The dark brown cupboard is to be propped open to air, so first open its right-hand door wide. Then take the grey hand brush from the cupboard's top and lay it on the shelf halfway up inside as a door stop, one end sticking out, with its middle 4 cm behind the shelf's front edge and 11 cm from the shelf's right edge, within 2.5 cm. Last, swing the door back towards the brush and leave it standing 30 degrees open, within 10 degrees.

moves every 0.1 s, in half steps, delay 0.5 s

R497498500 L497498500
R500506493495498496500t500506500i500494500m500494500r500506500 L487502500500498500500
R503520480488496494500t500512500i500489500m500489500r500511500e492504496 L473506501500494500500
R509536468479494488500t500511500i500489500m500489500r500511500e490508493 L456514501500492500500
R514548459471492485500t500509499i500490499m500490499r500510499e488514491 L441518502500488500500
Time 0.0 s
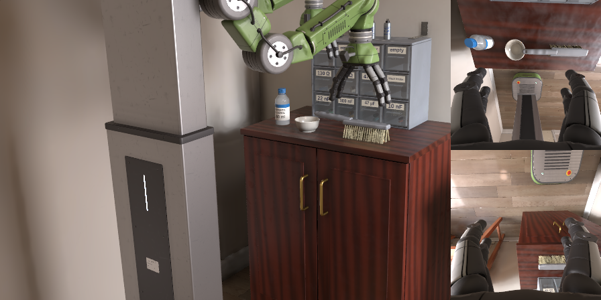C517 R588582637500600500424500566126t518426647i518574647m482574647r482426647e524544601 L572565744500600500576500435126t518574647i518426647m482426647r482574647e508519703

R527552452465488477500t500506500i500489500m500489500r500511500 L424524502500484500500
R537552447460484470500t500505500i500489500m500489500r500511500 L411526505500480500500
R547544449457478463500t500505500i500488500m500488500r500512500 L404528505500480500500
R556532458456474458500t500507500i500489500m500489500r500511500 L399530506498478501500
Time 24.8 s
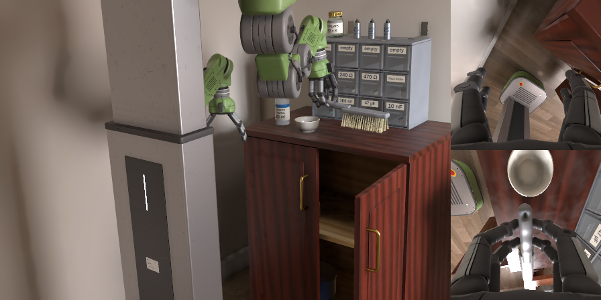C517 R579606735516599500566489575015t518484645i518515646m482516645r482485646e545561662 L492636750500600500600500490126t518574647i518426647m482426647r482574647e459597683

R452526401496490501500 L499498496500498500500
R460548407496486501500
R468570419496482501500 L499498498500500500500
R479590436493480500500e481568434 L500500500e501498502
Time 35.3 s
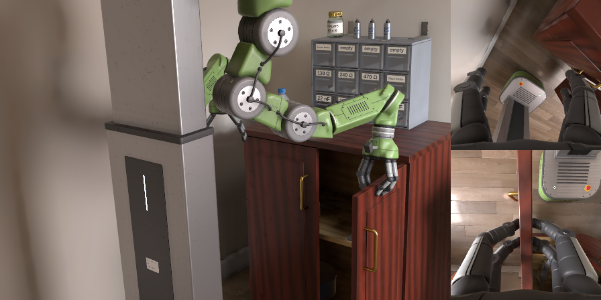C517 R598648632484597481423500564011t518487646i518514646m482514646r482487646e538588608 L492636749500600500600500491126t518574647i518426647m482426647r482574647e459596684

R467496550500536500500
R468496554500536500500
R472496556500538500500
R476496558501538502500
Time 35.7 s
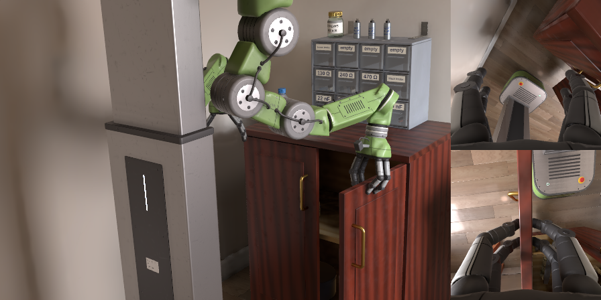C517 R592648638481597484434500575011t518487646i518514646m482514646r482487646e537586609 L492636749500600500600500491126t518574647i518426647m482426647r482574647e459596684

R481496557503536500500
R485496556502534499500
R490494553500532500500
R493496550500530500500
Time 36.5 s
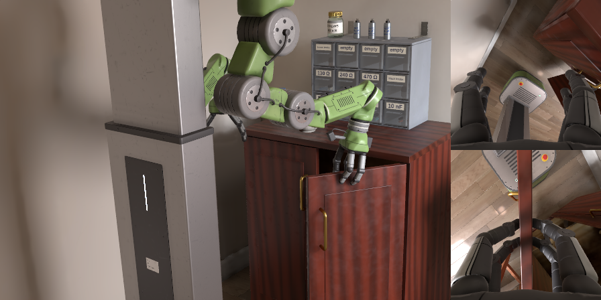C517 R582648661476597495480500598011t518487646i518514646m482514646r482487646e539581614 L492636749500600500600500491126t518574647i518426647m482426647r482574647e459596684

R499494526502516499500
R501494522500514500500
R500496517500510500500
R500494513500506500500
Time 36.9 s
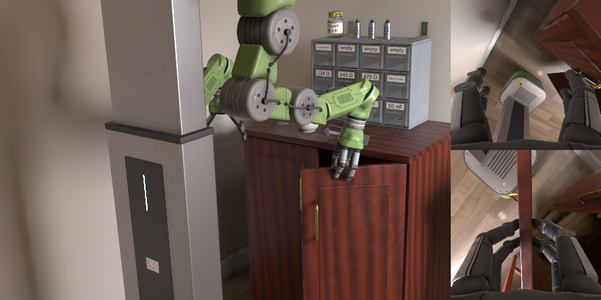C517 R582648671475597500500500600011t518487646i518514646m482514646r482487646e542580618 L492636749500600500600500491126t518574647i518426647m482426647r482574647e459596684

R498494504500504500500
hold
hold
R497498500500500500500
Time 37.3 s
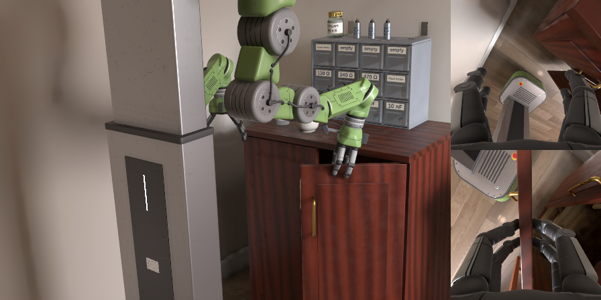C517 R582648676475597502511500599011t518487646i518514646m482514646r482487646e543580620 L492636749500600500600500491126t518574647i518426647m482426647r482574647e459596683

hold
hold
R498498497
Rt500525486i500463478m500464478r500536479
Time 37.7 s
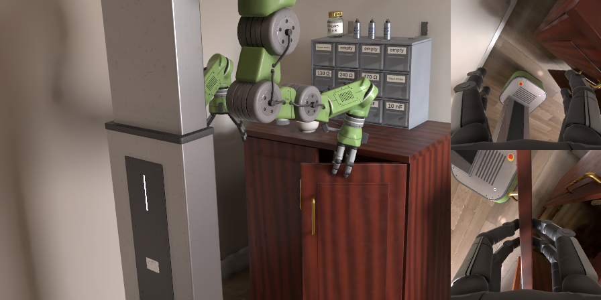C517 R582648677476597503514500599011t518487646i518514646m482514646r482487646e543580620 L492636749500600500600500491126t518574647i518426647m482426647r482574647e459596683

Rt500511495i500483493m500483493r500516493
Rt500499500i500500501m500500501r500500501
Rt500499500i500501500m500501500r500499500
Rt500499500i500501500m500501500r500499500
Rt500499499i500502499m500501499r500499499
Rt500496499i500504499m500504499r500496499
Rt500489500i500511499m500511499r500489499
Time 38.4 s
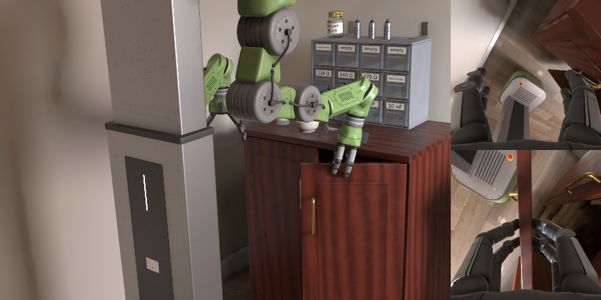C517 R582648678476597503515500599013t518485646i518515647m482515647r482485647e544580621 L492636749500600500600500491126t518574647i518426647m482426647r482574647e459596683

Rt500487501i500513500m500513500r500487500
Ri500509500
Rt500496500
R499498498
hold
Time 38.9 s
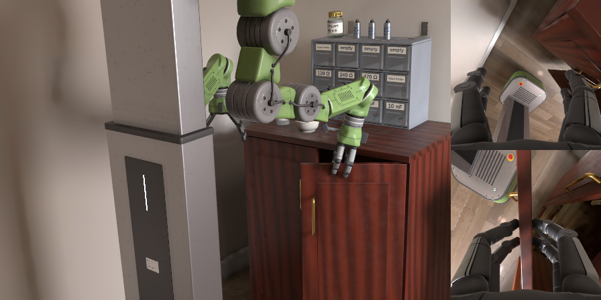C517 R582648678475597503514501599021t518481646i518519646m482519646r482482646e544580621 L492636749500600500600500491126t518574647i518426647m482426647r482574647e459596684

R499484498
R499466498502498499500e499498498
R500448497e500498500
R504436495500496500500e505494504
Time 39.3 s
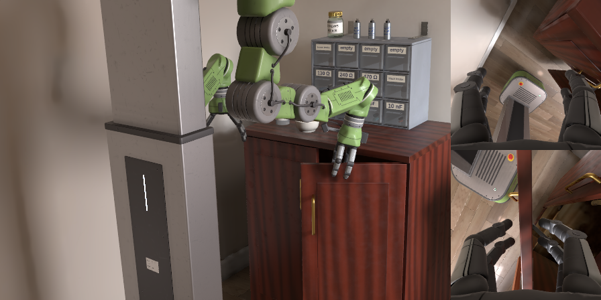C517 R582648677475597503514501599043t518470646i518529646m482530646r482471646e544580621 L492636749500600500600500491126t518574647i518426647m482426647r482574647e459596684

R516426491496492498500e514484512
R525430486489488496500e519478518
R531436484488486494500e520472520
R528446484491486494500
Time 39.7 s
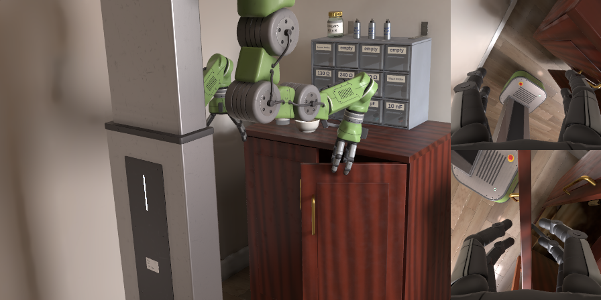C517 R582642677476597503513500599043t518470646i518530646m482530646r482470646e543579620 L492636749500600500600500491126t518574647i518426647m482426647r482574647e459597684

R522458486492488496500
R518468487492492496500
R510480493496496498500
hold
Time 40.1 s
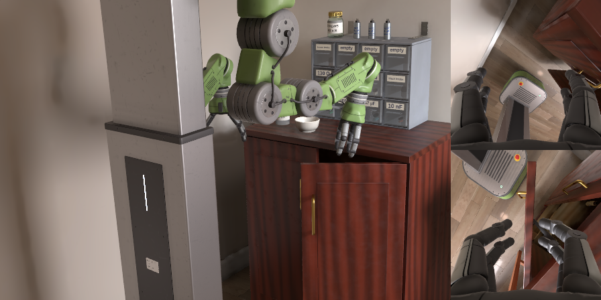C517 R587627675479598497506505600043t518470646i518530646m482530646r482470646e546575623 L492636749500600500600500491126t518574647i518426647m482426647r482574647e459596684

hold
R499500498
hold
hold
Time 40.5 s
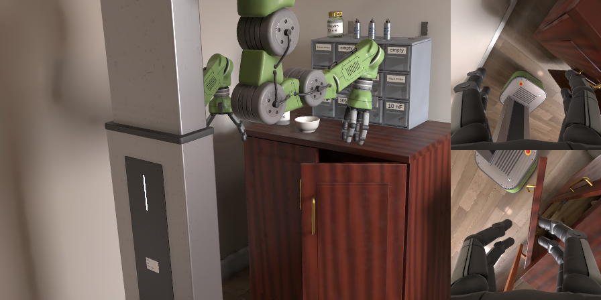C517 R591620672482598491500509600043t518470646i518530646m482530646r482470646e548570624 L492636749500600500600500491126t518574647i518426647m482426647r482574647e459596684

hold
hold
hold
hold
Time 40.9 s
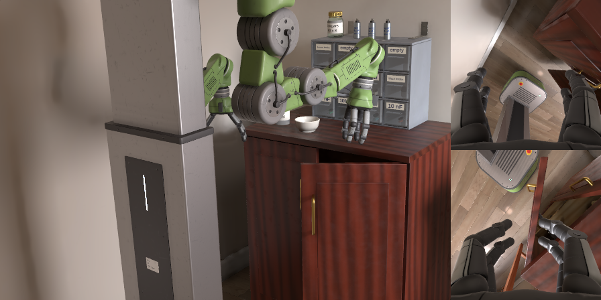C517 R591620673482598491500509600043t518470646i518530646m482530646r482470646e548570624 L492636749500600500600500491126t518574647i518426647m482426647r482574647e459596684

hold
hold
hold
hold
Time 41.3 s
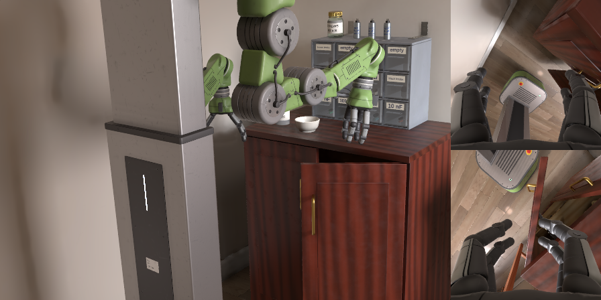C517 R591620673482598491500509600043t518470646i518530646m482530646r482470646e548570624 L492636749500600500600500491126t518574647i518426647m482426647r482574647e459596684

done
